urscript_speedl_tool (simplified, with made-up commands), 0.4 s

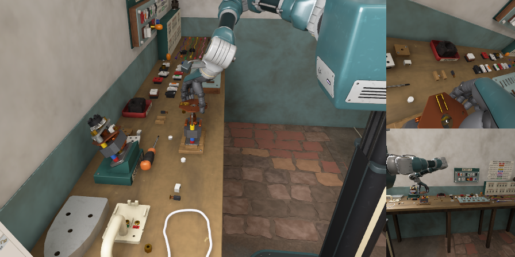R 2 426 880, 0 100 0, -57 0 82, 82, tips 15 0 125, 21 96 126, 4 97 125, -13 93 121, -28 94 107. Base. Camera 1375, 0 51 86, 100 0 0

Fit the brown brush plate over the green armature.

speedl(in_tool([-0.001, 0.000, 0.023, 0.00, 0.00, 0.00]), a=5)
rq_move(77)
set_thumb([-0.002, 0.000, -0.002])
set_index([0.000, 0.000, 0.000])
set_middle([0.000, 0.000, 0.000])
set_ring([0.000, 0.000, 0.000])
set_little([0.000, 0.000, 0.000])
set_base([0.000, 0.000, 0.000])
